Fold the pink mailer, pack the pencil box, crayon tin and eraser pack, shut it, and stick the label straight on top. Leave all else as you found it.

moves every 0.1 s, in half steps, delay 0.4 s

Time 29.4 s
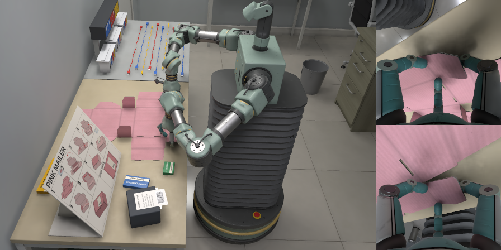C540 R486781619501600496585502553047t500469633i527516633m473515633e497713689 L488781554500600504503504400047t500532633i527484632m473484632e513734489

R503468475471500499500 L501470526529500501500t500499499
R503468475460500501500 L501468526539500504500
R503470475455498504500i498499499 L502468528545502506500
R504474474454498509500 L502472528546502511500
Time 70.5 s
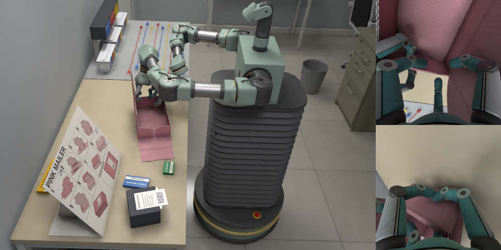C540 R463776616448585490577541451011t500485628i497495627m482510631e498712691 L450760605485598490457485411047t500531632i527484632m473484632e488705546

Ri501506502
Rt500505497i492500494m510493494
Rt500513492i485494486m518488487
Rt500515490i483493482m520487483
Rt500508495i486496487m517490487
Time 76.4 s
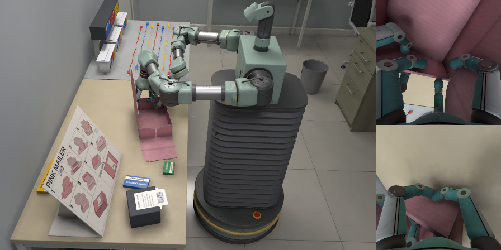C540 R464779617447584490576541451013t500482630i498496628m481510631e498715691 L448767606482598492467487406044t500532632i527484632m476487626e488711547

Rt500511493m520490486
Rt500505497i488498491m515493491 Lm492484515
Rt500501500i493501496m510496495
Rt500496501i498504500m505499498 Lm491483515
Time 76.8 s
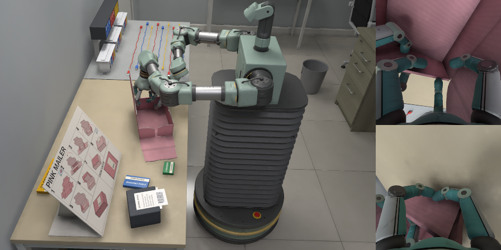C540 R464780617448585490577541451011t500485629i498496628m481509631e498716691 L448767606482598493467487406044t500532632i527484632m477487625e488712547

Rt500494502i501506502m502501500
Rt500496502
Rt500501500i497503500m505498498
Rt500509495i489498492m513493492
Rt500515491i483494485m520489486 L511550491
R498504499t500512493 L511552491
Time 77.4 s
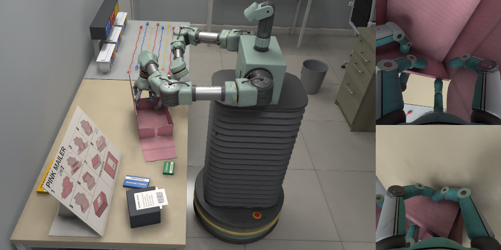C540 R464780617448585490577541451013t500481630i498496628m481510631e498716691 L448767606482598493467487406044t500532632i527484632m476487625e488712547

R498506499t500506497i488498491m515493491 L511556491
Rt500501500i492501496m510496495 Lm492483516
Rt500497501i497504500m505499498 Lm492483516
Rt500494502i500506502m502501500 Lm493483516
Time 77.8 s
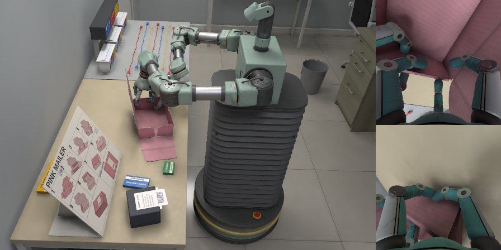C540 R464780616448585490577541451011t500485629i498496628m481509631e498716691 L448767606483598493467487406045t500532632i527484632m476487625e488712546

hold
Rt500498501
Rt500507497i492500495m511495494
Rt500514492i485495487m518490488 Lm493484516
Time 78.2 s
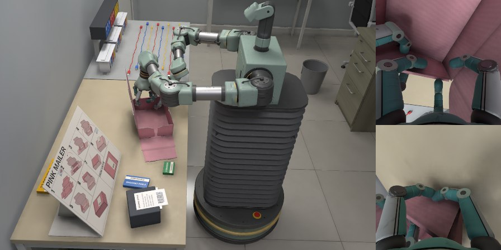C540 R464780617447584490576541451012t500483630i498496628m481509631e498716691 L448767606482598493468487406044t500532632i527484632m476487624e488712546

Rt500514491i483494484m520489485
Rt500508496i486497489m517491489 Lm494484516
Rt500503498i491500493m512494493
Rt500498501i496503499m507498497
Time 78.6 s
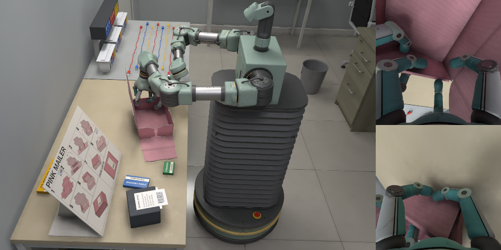C540 R464781617448585490577541451013t500481630i498497628m481510631e498716691 L448768606482598493467487406044t500532632i527484632m477487623e488712547

Rt500494503i501506503m501501500
Rt500495502i501507502
Rt500497501i500506502m501500500 L514552491
R500506497t500505497i494501496m508496495 L514554491m495484516
Rt500512493i487496489m516491490 L514556491m495484517
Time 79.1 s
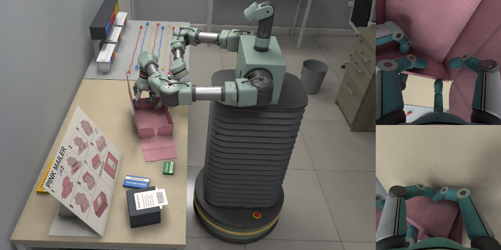C540 R464781617448585490577541451012t500484630i498496628m481510631e498716691 L448768606483598493468487406044t500532632i527484632m477487622e488712547

R500506497t500515491i483494484m520489485
Rt500510494i485496486m518491487
Rt500504498i489499492m514494492
Rt500499500i494502497m509496496 Lm496484517
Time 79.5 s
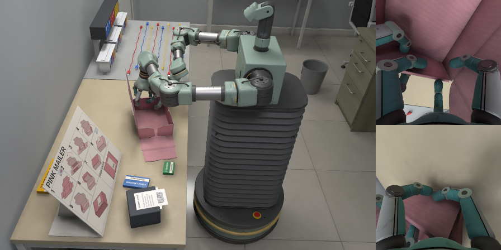C540 R464781617448585490577541451013t500481631i498497629m481510631e498716691 L448768606483598493468487406044t500532632i527484632m477487622e488712547

Rt500496502i499505501m504500499
Rt500495503i500507503m501501501
L515554489
Rt500501499i497503500m505498498
Rt500509494i489498492m513493492
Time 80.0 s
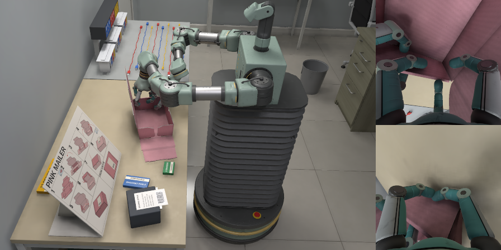C540 R464781617448585490577541451012t500484629i498496628m481509631e498717691 L448768606482598493468487406044t500532632i527484632m477487621e488713547

Rt500515490i483494484m520489485
Rt500512492
Rt500506497i487498490m516492490 Lm496484518
Rt500502499i492501495m511495494
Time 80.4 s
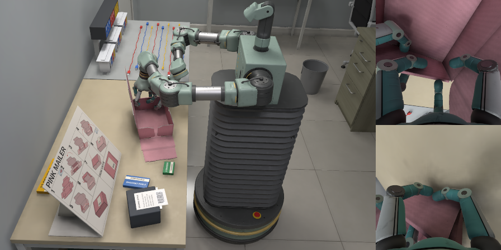C540 R464781617448585490577541451013t500481631i498497628m481510631e498717691 L448768606483598493468487406044t500532632i527484632m477487621e488713547

Rt500497501i497504499m506498497 L515554489m497484518
R498504499t500494503i501506503m501500500 L515556489
L515558489
R500506497t500499500i497504500m505498498
Rt500509495i489498492m513493492
Rt500515491i483494484m520489486 L517558487
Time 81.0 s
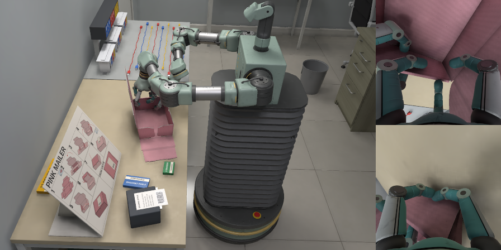C540 R464781617448585490577541451012t500484629i498496628m481510631e498717691 L448768606483598493468487406044t500532632i527484632m477487621e488713547

Ri483495484m520490486
R498502499t500506496i487498489m516493490
Rt500501499i492501494m511495494
Rt500497501i497504499m506498498
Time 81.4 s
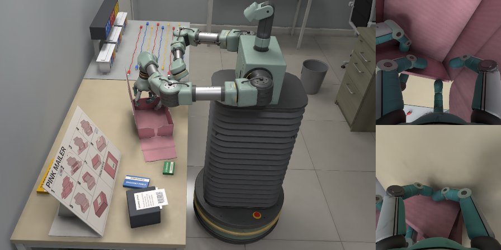C540 R464782617448585490577541451013t500482630i498496628m481510631e498717691 L447768606482598493468487406043t500532632i527484632m478487621e488713547

Rt500494502i501507502m502501500
Lm497483518
Rm501500500
Rt500506497i492500495m510495495
Rt500513493i485495488m517490489 Lm496483518
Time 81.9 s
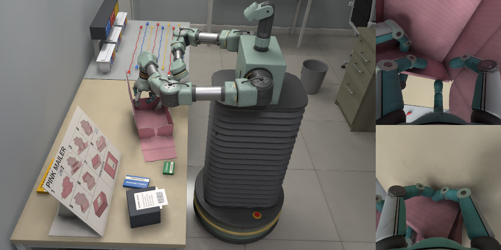C540 R464782616448584490577541451012t500483630i498496628m481509631e498717691 L447768606482598493468487406043t500532632i527484632m478487620e488713547

Rt500515491i483493484m520489485
Rt500508495i485496487m518491488
Rt500503499i490499493m513494493 L515546489
Rt500499501i494502498m508497497 L515526489
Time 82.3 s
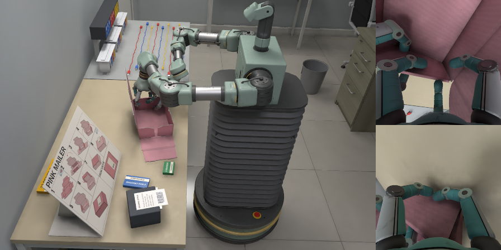C540 R464782617448585490577541451012t500483629i499497628m481510631e498717691 L447768606483598493468487406043t500532632i527484632m478487620e488713547

Rt500495503i499506502m502500500 L515512489
Rt500495502i500506502m501501500 L517500490
Ri500506502 L516496492m496485516
Rt500505497i492500495m510495495 L514490495m495485513
Rt500513492i486496487m517490488 L510488497
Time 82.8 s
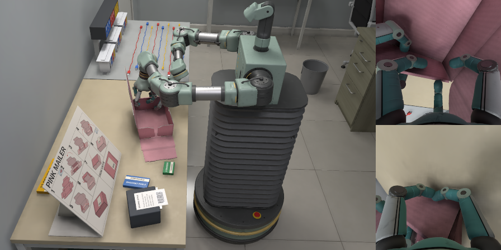C540 R464782617448585490577541451011t500484629i498496628m481509631e498717691 L448768606483598492468487406044t500532632i527484632m477486621e488712547

Rt500514491i483494484m520489485 L507488497m496488507
Rt500509495i485496488m517491488 L504488498m497496503
Rt500503498i490499493m513494493 Lm499505498
Rt500499500i495503497m508497496 Lm501510494
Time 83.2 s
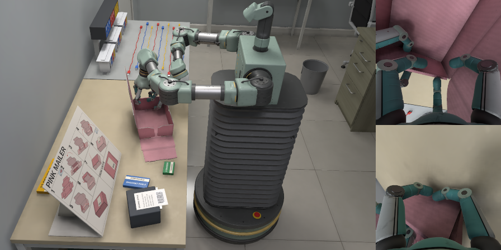C540 R464782617448585490577541451013t500481631i498497628m482510631e498717691 L449764605485598491468486406047t500532632i527484632m475481633e488709546

Rt500495503i500506502m502500500 Lm501510494
Rt500495502i501507502m501501500
Lt500500501m500503498
Rt500505497i492501496m510495495
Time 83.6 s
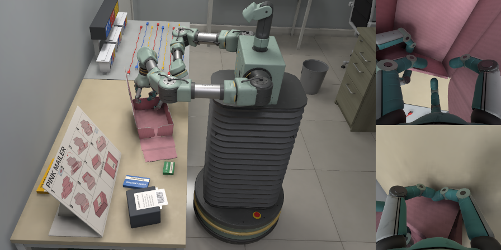C540 R464782616448585490577541451011t500485629i497495628m481509631e498717691 L449763604486598489467485407052t500531632i527484632m472474639e488707547

Rt500513492i486496488m518490488
Rt500515491i483494484m520489485 Lt500500499
Rt500509495i486496487m518491487 Lt500500499
Rt500503498i490500493m513494492
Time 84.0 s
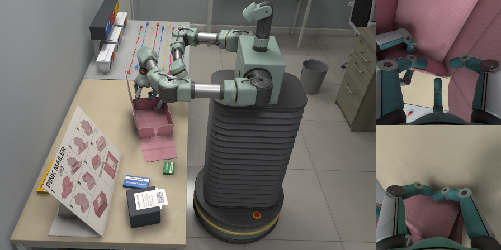C540 R463782617448585490577541451014t500480631i498497628m481511632e498717691 L449763605486598489467485407047t500532633i527484632m473483633e488707547

Rt500499501i495503498m508497496 L503498500
Rt500495502i500506502m503500499
Rt500495502i501507503m502501500
hold
Rt500502499i496503499m506497497
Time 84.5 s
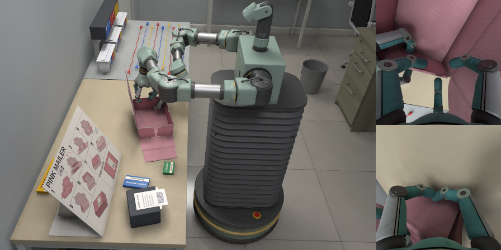C540 R464782617448585490577541451012t500485629i497496628m481509631e498717691 L449763605486598489467485407047t500532632i527484632m473484632e488707547

Rt500510494i489498491m514492491
Rt500515491i483494484m520489485
Rt500511493i484495485
Rt500505497i489498490m515493490
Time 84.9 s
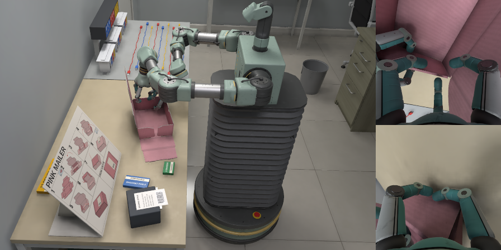C540 R463782617448585490577541451014t500480631i498497629m481511632e498717691 L449763605486598489467485407047t500532632i527484632m473484632e488707547

Rt500501500i493501496m510496495
Rt500496502i498505500m505499498
Rt500494503i501507503m502501500
hold
Rt500501500i497504500m505498498
Rt500509494i490498492m513493492
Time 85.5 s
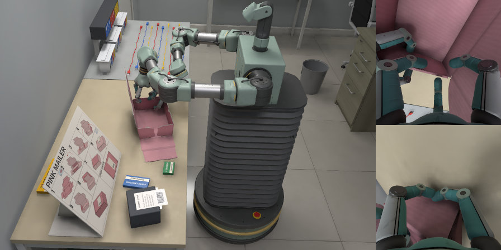C540 R464782617448585490577541451012t500485629i497496628m481509631e498717691 L450763605486598489467485407047t500532632i527484632m473484632e488707547

Rt500515490i484494484m520489485
hold
Rt500506497i488498490m516492490
Rt500502499i492501495m511495494
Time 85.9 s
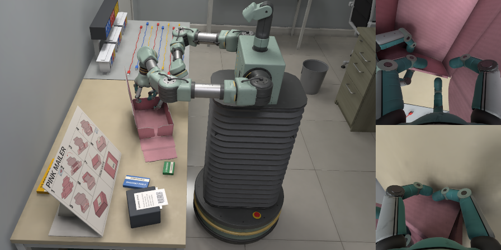C540 R463782617448585490577541451014t500480632i498497628m481511631e498717691 L449763605486598489467485407047t500532632i527484632m473484632e488707547

Rt500497501i497504499m506498497
Rt500494503i501507503m502501500
hold
Rt500499501i499505502m503499499
Rt500508495i491500494m511494493
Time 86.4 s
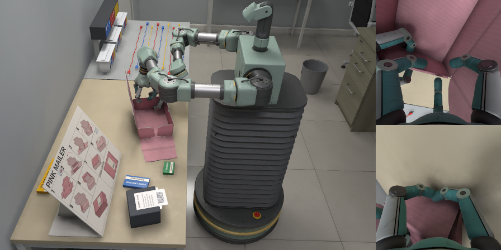C540 R464782617448585490577541451012t500484629i497495628m481509631e498717691 L450763605486598489467485407047t500532632i527484632m473484632e488707547

Rt500514491i485495486m519490487
Rt500513491i484495484m520489485
Rt500507496i487497489m517491489
Rt500502499i491501494m512494493
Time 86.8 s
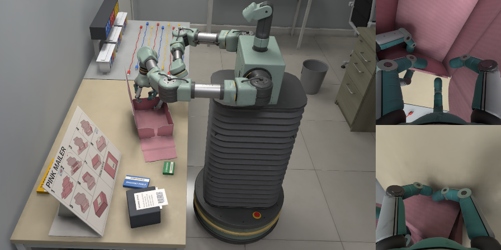C540 R463782617448585490577541451013t500482630i498496628m481510631e498717691 L449763605486598489467485407047t500532632i527484632m473484632e488707547

Rt500498501i496504499m507497497
Rt500494503i501507503m502501500
Rt500495502
Rt500498501i499506501m503499499
Rt500507496i491500494m512494493
Rt500514491i485495486m519490487
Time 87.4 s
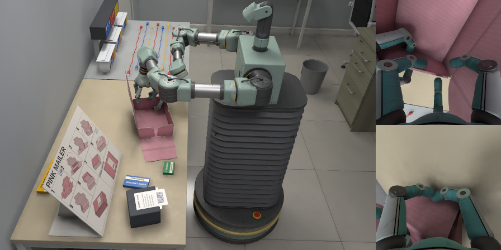C540 R464782617448585490577541451012t500484630i497495628m481510631e498717691 L450763605486598489467485407047t500532632i527484632m473484632e488707547

Rt500514491i484494484m520489485 L501504498
Rt500508495i487497488m517491488 L501512498
Rt500503498i491500493m513494492 L501520498
Rt500498500i496503498m508497496 L503522500
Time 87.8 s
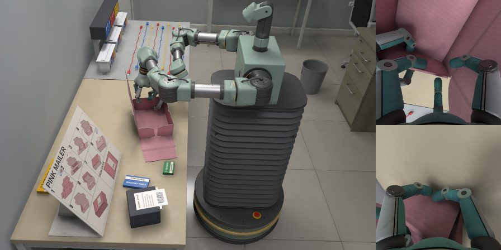C540 R463782617448585490577541451013t500481630i498497628m481510631e498717691 L449763605486598489467485407047t500532632i527484632m473484632e488707547

Rt500494503i501507503m502500500 L504522498
L502526497m499499502
Rt500498501i500506502m502500499 L504530495m499498504
Rt500507497i492500495m511495494 L504534495
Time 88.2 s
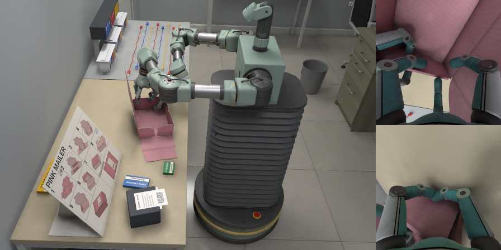C540 R464782616448585490577541451012t500485629i497495628m481509631e498717691 L449765605486598489467485407047t500532632i527484632m474484631e488708547

Rt500513492i486496487m518490487 L505538494m498496507
Rt500514492i484494484m520489485 L504542491m497495509
Rt500508495i487497488m518491488 L505540489m496493511
Rt500503498i491500493m513494492 Lm495492513
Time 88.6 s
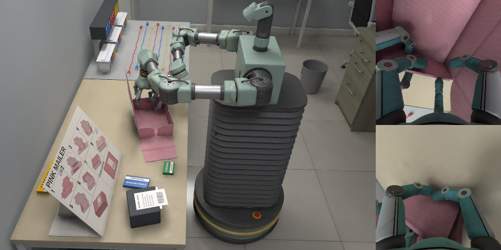C540 R464782617448585490577541451014t500480631i498497629m481510632e498717691 L449766605485598490467486407046t500532632i527484632m474487627e488710547

Rt500498500i496503498m508497496 Lm495491514
Rt500494502i501506502m502500499 Lm494490516
Rt500495502 Lm493489516
Rt500498501i500506502m503500499 Lm494488516
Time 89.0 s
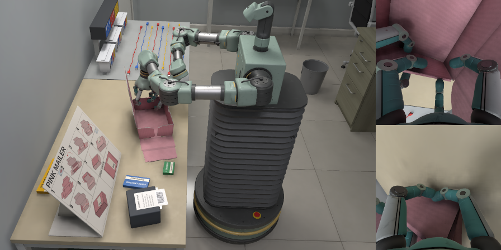C540 R464782617448585490577541451011t500486629i497496628m481509631e498717690 L449767606483598491467486407045t500532632i527484632m475489624e488711547

Rt500506497i492500495m511495494 L508538489m493487516
Rt500513492i486496487m519490487 Lm493487516
Rt500514492i484494484m521489485 Lm493487516
Rt500508496i487497489m517492489 Lm493486516
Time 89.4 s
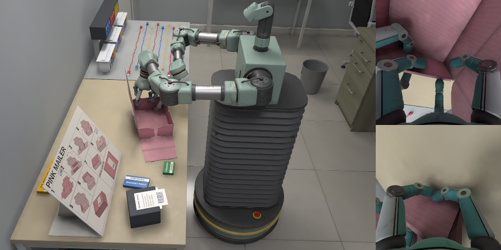C540 R464782617448585490577541451015t500480631i498496628m480510632e498717691 L449767606483598492467486407044t500532632i527484632m475489624e488711547

Rt500503499i492500494m513494493
Rt500498501i496504499m507497497
Rt500494503i501507503m502501500 Lm493485515
Rt500495502 L509542487
